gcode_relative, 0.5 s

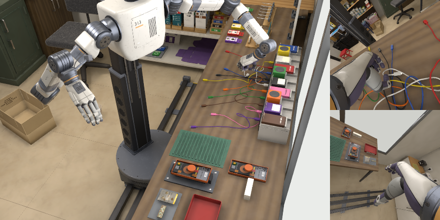R 360 -479 371, 0 0 -100, 100 0 0, 96, tips 15 -12 123, 21 106 124, 4 106 125, -13 107 122, -28 104 102. L 364 515 54, -4 12 -99, 85 52 3, 11, tips 17 -29 106, 17 -66 108, 6 -44 74, -10 -40 66, -22 -39 60. Base. Camera 1319 -883 1237, -58 47 -66, 67 74 -6

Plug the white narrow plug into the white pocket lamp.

T2 G91 G1 X-1.9 Y0.0 Z-13.2 A-0.1 B-0.3 C-15.1 S10.9
